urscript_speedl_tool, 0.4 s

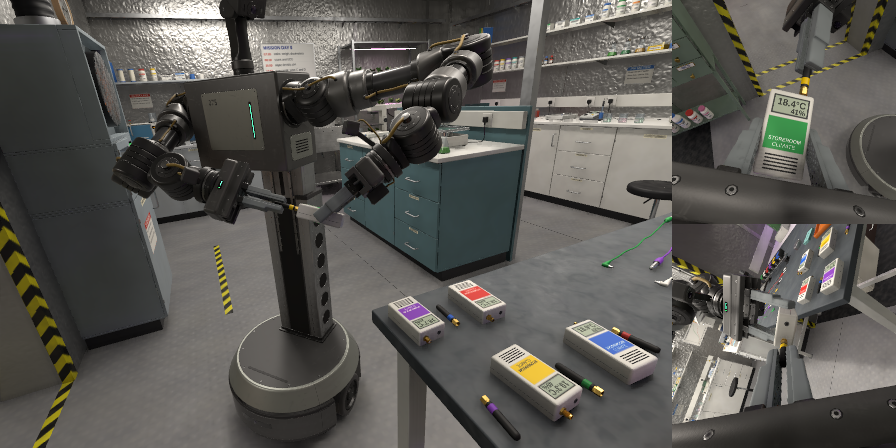R -121 174 584, 94 26 -20, -33 72 -61, 7. L -34 191 555, -80 59 -11, 11 33 94, 44. Camera 1223, -2 35 93, 100 7 0

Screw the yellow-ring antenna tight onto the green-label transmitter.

speedl(in_tool([0.001, 0.000, 0.002, 0.00, 0.00, -0.01]), a=5) # right
rq_move(208) # right
speedl(in_tool([0.000, 0.000, 0.000, 0.00, 0.00, 0.00]), a=5) # left
rq_move(175) # left
